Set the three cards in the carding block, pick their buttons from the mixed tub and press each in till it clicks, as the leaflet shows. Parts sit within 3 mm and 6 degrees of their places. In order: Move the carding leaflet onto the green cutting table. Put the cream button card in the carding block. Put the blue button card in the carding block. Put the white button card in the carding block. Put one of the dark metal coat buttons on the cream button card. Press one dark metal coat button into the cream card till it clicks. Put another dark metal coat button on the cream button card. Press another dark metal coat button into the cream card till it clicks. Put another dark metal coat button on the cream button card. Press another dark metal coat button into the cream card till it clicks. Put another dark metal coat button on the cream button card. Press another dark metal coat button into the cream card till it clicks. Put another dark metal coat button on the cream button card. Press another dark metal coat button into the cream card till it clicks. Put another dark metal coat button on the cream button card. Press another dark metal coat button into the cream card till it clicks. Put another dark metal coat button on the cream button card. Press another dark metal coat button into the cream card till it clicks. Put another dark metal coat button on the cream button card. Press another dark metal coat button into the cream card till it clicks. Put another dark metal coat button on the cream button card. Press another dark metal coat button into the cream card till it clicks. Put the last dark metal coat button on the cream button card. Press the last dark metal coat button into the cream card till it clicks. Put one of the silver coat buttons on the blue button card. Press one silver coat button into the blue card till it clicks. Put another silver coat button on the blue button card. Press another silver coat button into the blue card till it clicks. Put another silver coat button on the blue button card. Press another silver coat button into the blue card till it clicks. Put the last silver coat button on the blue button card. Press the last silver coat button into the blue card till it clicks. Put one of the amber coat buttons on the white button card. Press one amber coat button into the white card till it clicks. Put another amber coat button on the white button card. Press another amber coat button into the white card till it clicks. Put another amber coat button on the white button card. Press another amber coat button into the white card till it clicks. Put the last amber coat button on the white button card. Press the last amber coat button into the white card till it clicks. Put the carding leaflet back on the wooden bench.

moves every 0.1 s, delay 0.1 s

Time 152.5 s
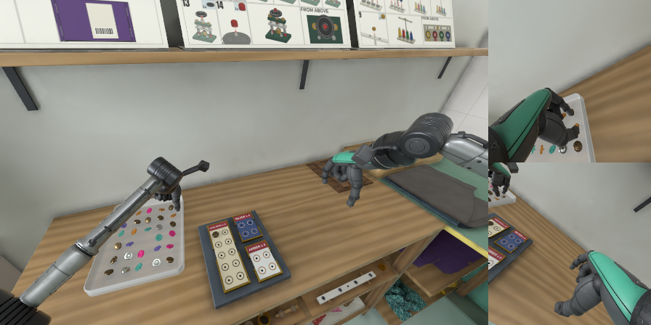C533 R562580344501600499464501593049t515503625i515591625m506543574r490540566l478539560e625549259 L445617368500600499556499417013t516473624i516434626m506457574r490460566l479461559e420582272 E494526

L490503508
L498500502501498501500
hold
hold
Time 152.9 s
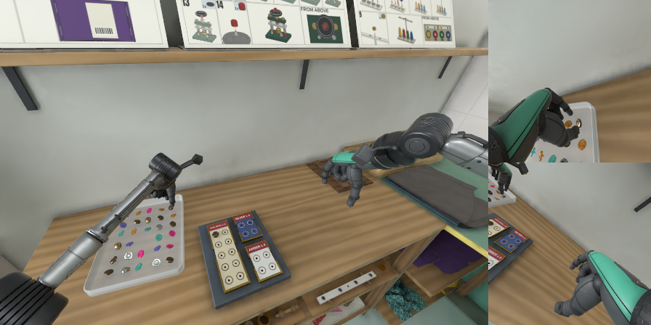C533 R562580344501600499464501593049t515503625i515591625m506543574r490540566l478539560e625549259 L439618373499600499568500426013t516473624i516434626m506456574r490460566l479461559e424580275 E494526

L501505501500501500500
L501511501500502500500
L500514501500502500500
L500513500
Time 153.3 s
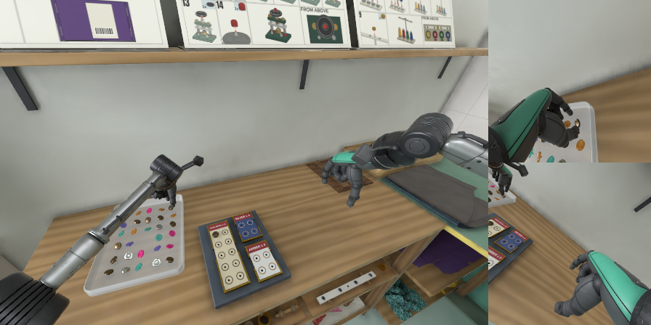C533 R562580344501600499464501593049t515503625i515591625m506543574r490540566l478539560e625549259 L439620373499600500567501425013t516473624i516434626m506456574r490460566l479461559e424580275 E494526

L500511500
L500509500
L500505500
hold
